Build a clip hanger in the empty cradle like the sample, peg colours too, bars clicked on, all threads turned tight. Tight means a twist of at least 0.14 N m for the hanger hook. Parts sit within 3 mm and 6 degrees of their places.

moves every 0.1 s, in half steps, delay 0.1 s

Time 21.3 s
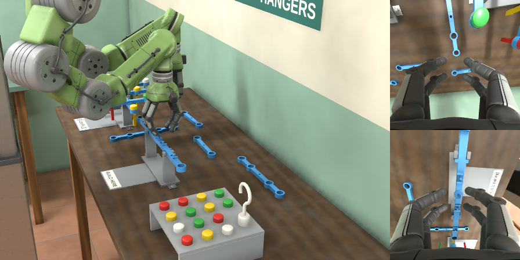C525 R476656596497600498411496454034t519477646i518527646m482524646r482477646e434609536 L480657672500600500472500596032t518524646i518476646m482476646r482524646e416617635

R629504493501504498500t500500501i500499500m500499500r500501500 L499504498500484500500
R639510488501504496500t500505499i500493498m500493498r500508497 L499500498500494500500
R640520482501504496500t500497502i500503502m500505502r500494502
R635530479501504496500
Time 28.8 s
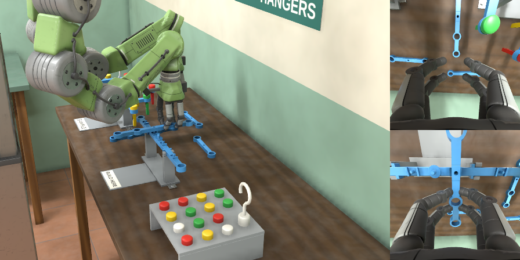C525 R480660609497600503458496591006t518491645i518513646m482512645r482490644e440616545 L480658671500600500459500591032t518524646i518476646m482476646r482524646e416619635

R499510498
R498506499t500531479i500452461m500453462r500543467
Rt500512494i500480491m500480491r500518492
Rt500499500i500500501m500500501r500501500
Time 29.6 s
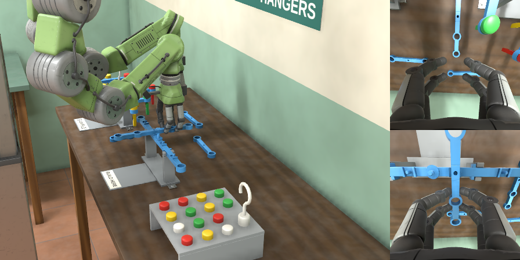C525 R480662609497600503459496591012t518488645i518516647m482515647r482487646e440617545 L480658671500600500459500591032t518524646i518476646m482476646r482524646e416619635

Rt500486501i500512500m500512500r500487501
Rt500486501i500512500m500513500r500486501
Rt500490501i500508500m500509500r500490501
Rm500504500
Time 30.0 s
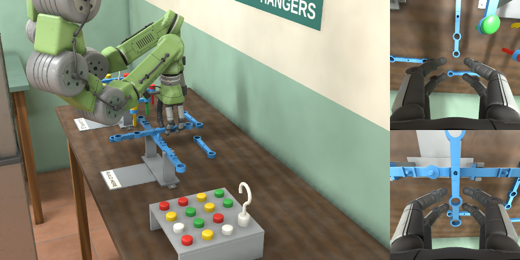C525 R480662609497600503458496591033t518476646i518525646m482524646r482477646e440617545 L480658671500600500459500591032t518524646i518476646m482476646r482524646e416619635

hold
hold
hold
R499498498
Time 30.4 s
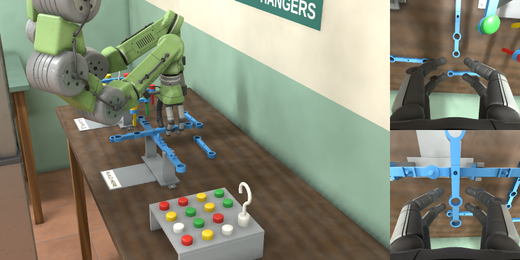C525 R480662609497600503458496591039t518472646i518528646m482528646r482473647e440617545 L480658671500600500459500591032t518524646i518476646m482476646r482524646e416619635

R499494498
R499486498
R499472498
R497462497t500502500i500498500m500498500r500503500
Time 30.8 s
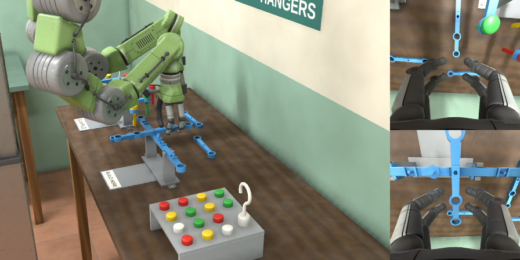C525 R480660609497600503459496591039t518472646i518528646m482528646r482473647e440617545 L480658671500600500459500591032t518524646i518476646m482476646r482524646e416619635

R485466494t500505500i500495500m500496500r500504500
R470476489498502499500m500496500r500504500
R449484481495504496500t500505499i500492498m500492498r500508498
R438488476493506494500t500518493i500474490m500474490r500527489
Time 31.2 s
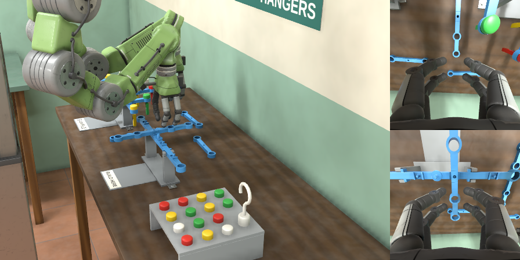C525 R476654608498600503459497591031t518477646i518524646m482524646r482476646e439614544 L480658671500600500459500591032t518524646i518476646m482476646r482524646e416619635

R450498479t500503499i500496499m500496499r500505499
R470506487t500495502i500507503m500506503r500493503
R489508495
hold
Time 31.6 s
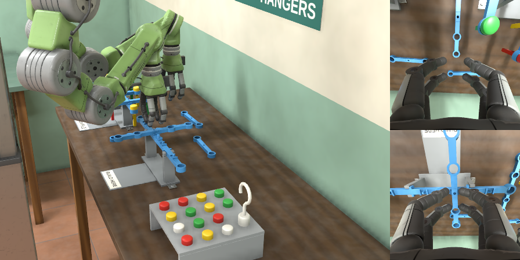C525 R467654604501600500461500592022t518480646i518518645m482518645r482483645e434615539 L480658671500600500459500591032t518524646i518476646m482476646r482524646e416619635

hold
R499500498i500501500
hold
hold
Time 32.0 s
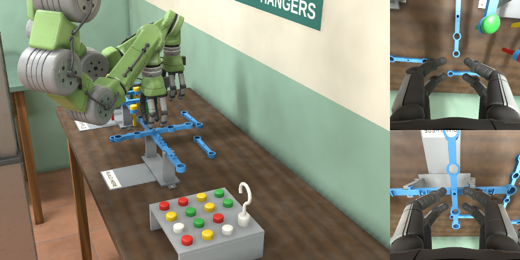C525 R468654605500600500461500592030t518477647i518523647m482522647r482478647e434615539 L480658671500600500459500591032t518524646i518476646m482476646r482524646e416619635

hold
hold
hold
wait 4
R501516498
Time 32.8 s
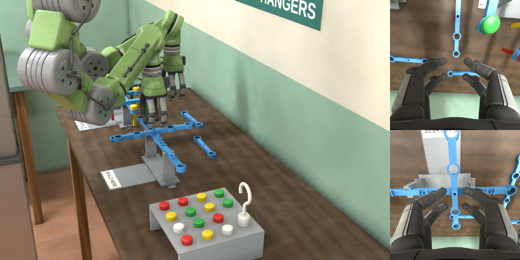C525 R468654605500600500461500592030t518477647i518523647m482522647r482478647e434615539 L480658671500600500459500591032t518524646i518476646m482476646r482524646e416619635

R501534498t500503500i500497500m500497500r500503500
R501538498t500505500i500495500m500495500r500506500
R499530498t500505500i500495500m500495500
R499516498t500505500i500495500m500494500r500506500
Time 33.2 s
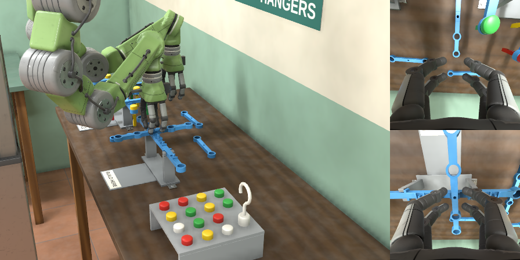C525 R468660604500600500461500592025t518480647i518521647m482520647r482480647e434618538 L480658671500600500459500591032t518524646i518476646m482476646r482524646e416619635

R499506498t500505500i500495500m500495500r500506500
Rt500505500i500495500m500494500r500506500
Rt500505500i500494500m500494500r500506500
Rt500505500i500494500m500499500r500501500
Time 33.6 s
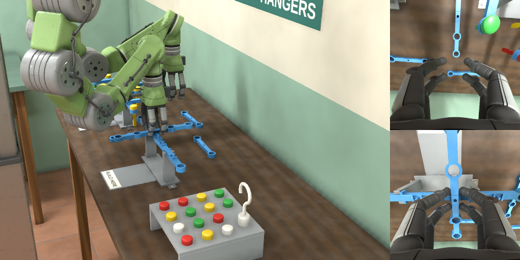C525 R468662604500600500461500592013t518486647i518515647m482515647r482486647e433619538 L480658671500600500459500591032t518524646i518476646m482476646r482524646e416619635

Rt500509496i500486494m500486494r500515493
Rt500526484i500463475m500461475r500539474
Rt500540469i500448451m500447451r500553450
Rt500542465i500446445m500445444r500555444
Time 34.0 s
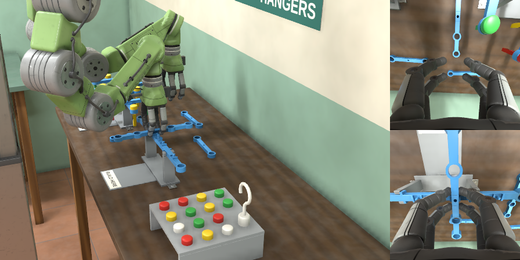C525 R468662604500600500461500592008t518488646i518512647m482513647r482488646e433619538 L480658671500600500459500591032t518524646i518476646m482476646r482524646e416619635

Rt500541466m500446445r500554445
Rt500540467r500553446
Rr500553447
hold
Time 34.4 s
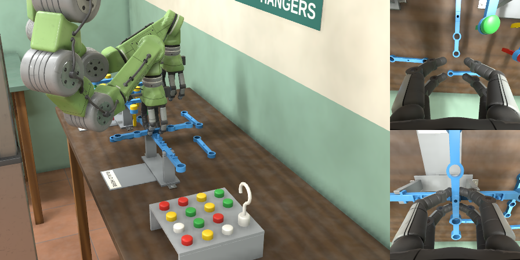C525 R468662604500600500461500592006t519490645i518512646m482512646r482490645e433619538 L480658671500600500459500591032t518524646i518476646m482476646r482524646e416619635

R501498498499502502500
R501500498499502504500
R501508498499500504500
R498518499
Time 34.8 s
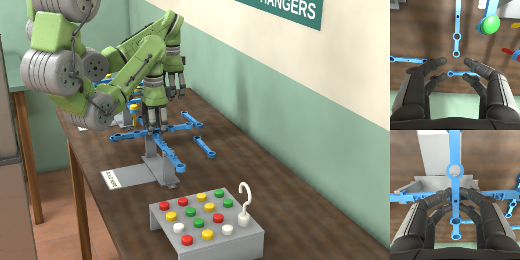C525 R468662604498600500462500592006t519490645i518512646m482512646r482490645e434618538 L480658671500600500459500591032t518524646i518476646m482476646r482524646e416619635

R498524499
R497530497t500540469i500447447m500446448
R497532495
hold
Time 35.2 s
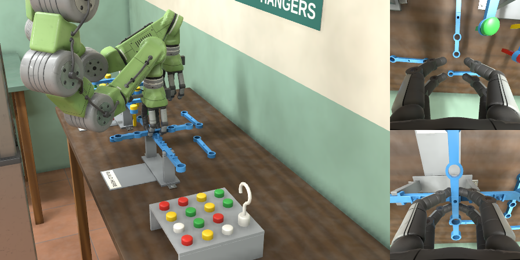C525 R468663605499600501462499592006t519489644i518511645m482511645r482489645e434619539 L479657671500600500459500591032t518524646i518476646m482476646r482524646e416619635

hold
R499514496 L501520504t500503500i500496500m500496500r500504500
R499500496495500503500t500533478i500455465m500454465r500546464 L497538503t500504500
R499496498t500512495i500481492m500481492r500519492 L491560502
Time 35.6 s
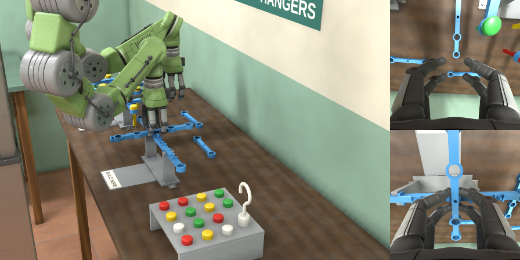C525 R468663605498600500462499592006t519489644i518511645m482511645r482489645e434619539 L479660671500600500459500591035t518526646i518474646m482474646r482525646e416619635

Rt500499500i500499500m500499500r500501500 L487570501
R497498495t500499500i500501500m500500499r500500499 L484572499
R497498495t500499499m500501499r500500499 L485562500
R499494498t500499499i500501499m500501499r500499499 L490554499
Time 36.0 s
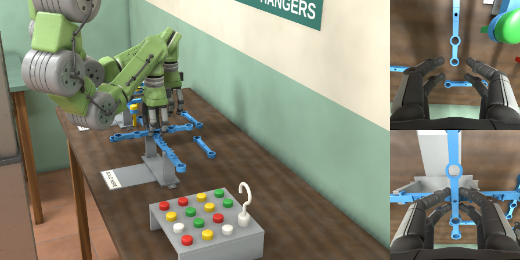C525 R468663605498600499462500592012t519486645i518514646m482514646r482487646e434618539 L477674672500600500459500591040t518528646i518472646m482472646r482528646e413624633

R498486499t500494500i500505500m500506500r500494500 L496542499
R498472499t500491501i500509500m500509500r500491500 L499524498
R501464496t500494502i500506501m500506501r500494501
R511468484t500495502i500506501m500505501r500494501
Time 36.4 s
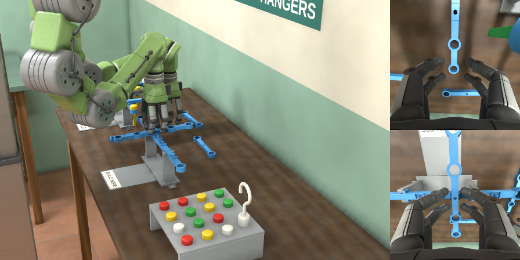C525 R468659605498600499462500592024t519479645i518520646m482520646r482480646e434617539 L477682672500600500458500591040t518528646i518472646m482472646r482528646e411626632

R523478469t500498501
R548484443
R571486419501500498500
R586488402m500501500e495480474 Le502502501
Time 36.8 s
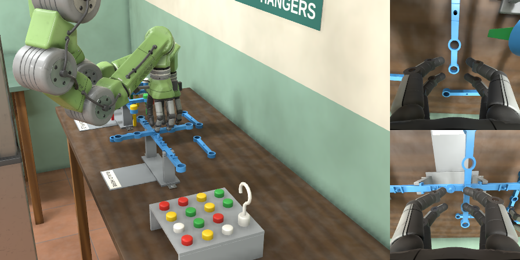C525 R475654597497600499462500592031t519477647i518524647m482523646r482477646e434614537 L476682672500600500459500591040t518528646i518472646m482472646r482528646e411626632

R593488396
R596490392
R596490392499500498500 L498500499
R596488392
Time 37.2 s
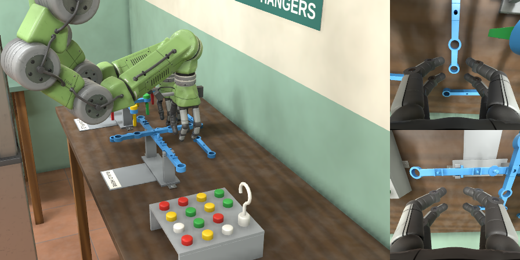C525 R494652576498600500462499592031t519477647i518524647m482524646r482476646e434611533 L477682672500600500458500591040t518528646i518472646m482472646r482528646e411627632

R595488394499500496500
R588488403
R577490414
R556492435
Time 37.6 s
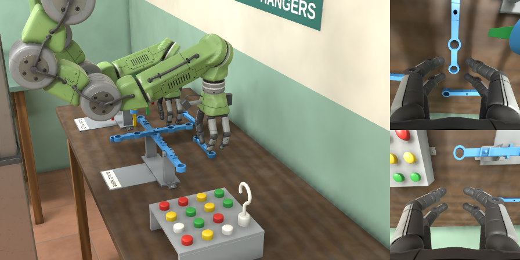C525 R513650556499600500462499592031t519477647i518524647m482524646r482476646e441608533 L477682672500600500459500591040t518528646i518472646m482472646r482528646e411627632

R537494457
R519496478
hold
hold
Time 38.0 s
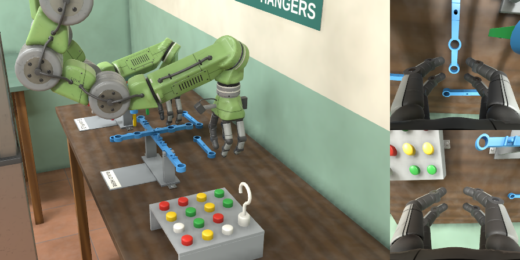C525 R520649548499600500462500592031t519477647i518524647m482524646r482476646e447606533 L477682672500600500459500591040t518528646i518472646m482472646r482528646e411627632

hold
hold
L499518498
L497536495501502498500t500498500i500502500m500502500r500498500
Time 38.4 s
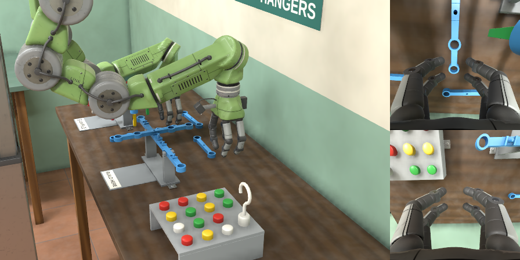C525 R520649548500600500462500592031t519477647i518524647m482524646r482476646e447607533 L477682672500600500459500591040t518528646i518472646m482472646r482528646e411627632

L495540494t500495500i500504500m500504500r500496500
L499530498i500504500m500504500r500496500
L498518499t500496500i500504500m500504500r500496500
Lt500496500i500504500m500504500r500496500
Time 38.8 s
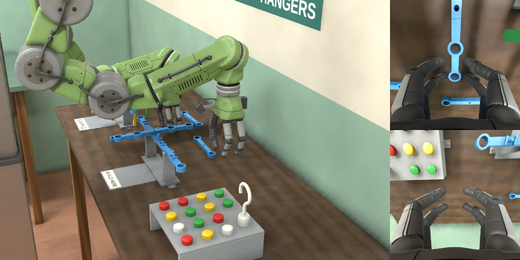C525 R520649548500600500462500592031t519477647i518524647m482524646r482476646e447607533 L476689671500600500459500591032t518524646i518476646m482476646r482524646e410628632

Lt500496500i500504500m500504500r500496500
Lt500496500m500504500r500496500
Lt500496500i500504500m500504500r500496500
Lt500495500i500504500m500499500r500501500
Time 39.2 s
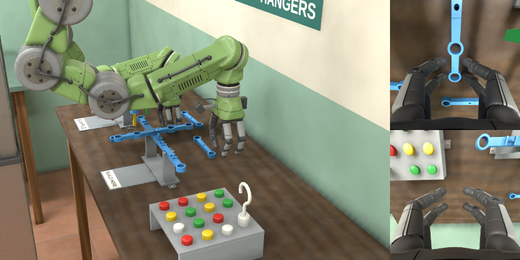C525 R520649548500600500462500592031t519477647i518524647m482524646r482476646e447607533 L476689671501600500459500591025t518520646i518479646m482479646r482521646e410628632

Li500504500r500501500
Lt500495500i500504500
Li500504500
Lt500495500i500504500
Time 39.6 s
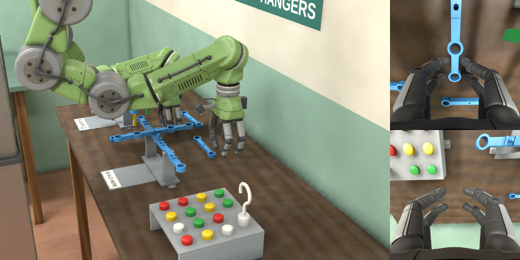C525 R520649548500600500462500592031t519477647i518524647m482524646r482476646e447607533 L476689672501600501459500591016t518515647i518483646m482478646r482521646e410628632

Lt500495500i500504500
L499500496t500495500i500504500
L499486489t500491496i500512495m500513496r500487496
L500472479t500474484i500536477m500538480r500462480
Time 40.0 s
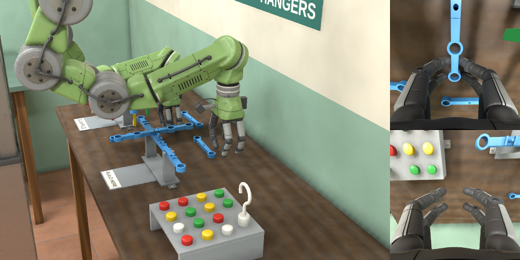C525 R520649548500600500462500592031t519477647i518524647m482524646r482476646e447607533 L476689671500600500459500591011t518512647i518486647m482478646r482521646e410628632

L503472461t500461470i500552454m500553459r500447459
L505476445t500459466i500554447m500555452r500445452
L503458455t500462469i500553451m500553456r500448457
L501426475t499467476i500549460m500549465r500453466
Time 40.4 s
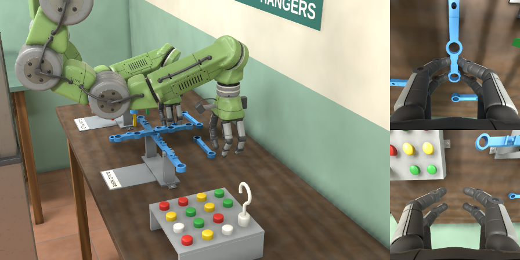C525 R520649548500600500462500592031t519477647i518524647m482524646r482476646e447607533 L477684663501600501459500591006t519509645i518487645m482481645r482516645e408628629

L502392486t499470479i500547464m500546469r500457471
L506374481t499466475i500550457m500550462r500452464
L514382452t500463471i500553450m500554456r500449458
L524406415t500461469i500554447m500555453r500447455
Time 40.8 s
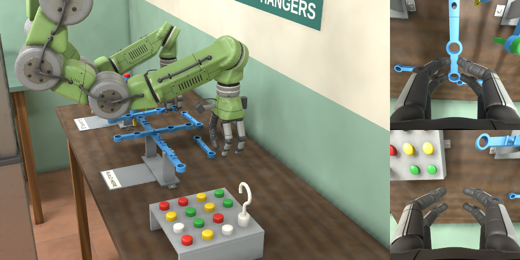C525 R520649548500600500462500592031t519477647i518524647m482524646r482476646e447607533 L478662659501600501459500591007t519509645i518487645m482481645r482517645e410624629

L533444385499502502500
L539474365t499461469
L540496360498502501500
L543506358498502501500
